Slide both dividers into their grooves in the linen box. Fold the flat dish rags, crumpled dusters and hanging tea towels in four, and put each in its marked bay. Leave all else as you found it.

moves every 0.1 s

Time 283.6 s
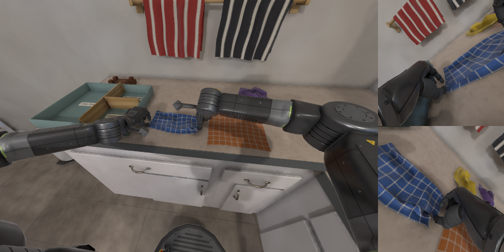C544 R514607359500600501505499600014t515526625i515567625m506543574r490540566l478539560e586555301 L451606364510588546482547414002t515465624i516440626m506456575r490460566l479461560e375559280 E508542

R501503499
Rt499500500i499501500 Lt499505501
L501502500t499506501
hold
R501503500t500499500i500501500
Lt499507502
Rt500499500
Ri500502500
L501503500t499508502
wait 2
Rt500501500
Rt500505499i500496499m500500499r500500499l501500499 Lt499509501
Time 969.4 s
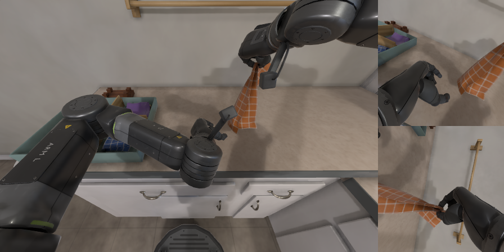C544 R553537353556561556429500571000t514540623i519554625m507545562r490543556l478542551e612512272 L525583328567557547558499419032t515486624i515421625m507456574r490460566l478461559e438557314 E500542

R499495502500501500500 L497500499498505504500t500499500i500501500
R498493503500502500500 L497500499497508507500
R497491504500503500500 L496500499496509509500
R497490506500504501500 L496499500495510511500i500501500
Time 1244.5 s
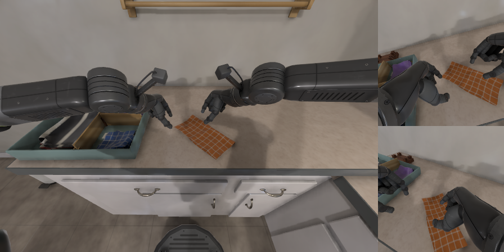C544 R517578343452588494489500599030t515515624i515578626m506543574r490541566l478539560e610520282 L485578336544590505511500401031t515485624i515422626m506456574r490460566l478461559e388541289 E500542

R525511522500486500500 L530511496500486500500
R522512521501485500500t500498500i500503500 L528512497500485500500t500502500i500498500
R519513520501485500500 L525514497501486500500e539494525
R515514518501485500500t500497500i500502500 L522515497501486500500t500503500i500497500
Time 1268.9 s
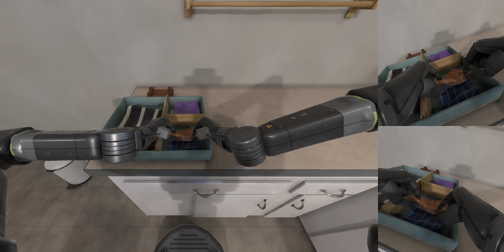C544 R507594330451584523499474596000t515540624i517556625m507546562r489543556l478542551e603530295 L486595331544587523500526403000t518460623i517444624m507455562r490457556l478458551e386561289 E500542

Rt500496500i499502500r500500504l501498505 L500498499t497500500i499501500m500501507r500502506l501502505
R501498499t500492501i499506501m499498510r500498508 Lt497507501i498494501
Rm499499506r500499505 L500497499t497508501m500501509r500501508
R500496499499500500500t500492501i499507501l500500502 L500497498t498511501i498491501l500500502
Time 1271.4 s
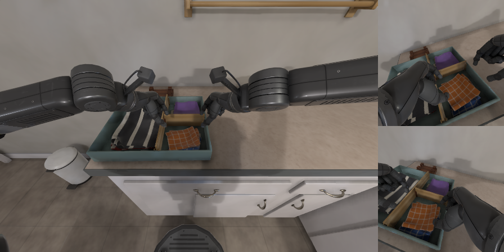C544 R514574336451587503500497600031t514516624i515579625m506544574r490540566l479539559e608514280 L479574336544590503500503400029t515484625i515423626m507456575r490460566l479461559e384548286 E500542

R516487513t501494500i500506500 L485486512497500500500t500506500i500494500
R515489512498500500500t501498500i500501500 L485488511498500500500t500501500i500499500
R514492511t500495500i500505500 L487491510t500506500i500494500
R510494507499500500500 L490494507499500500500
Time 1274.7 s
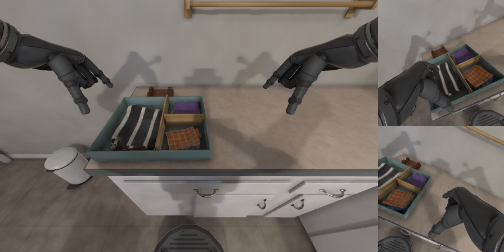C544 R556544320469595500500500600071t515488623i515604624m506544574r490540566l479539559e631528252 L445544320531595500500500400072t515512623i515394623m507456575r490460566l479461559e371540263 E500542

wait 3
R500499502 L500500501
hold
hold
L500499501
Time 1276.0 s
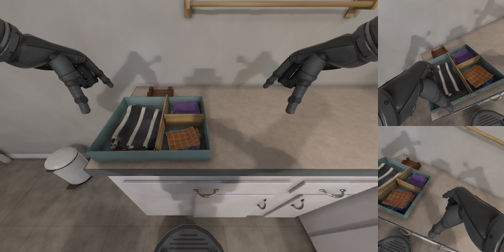C544 R556544320469595500500500600071t515488623i515604624m506544574r490540566l479539559e631528253 L445544320531595500500500400072t515512623i515394624m507456575r490460566l479461559e371540263 E500542

hold
hold
hold
hold
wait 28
done
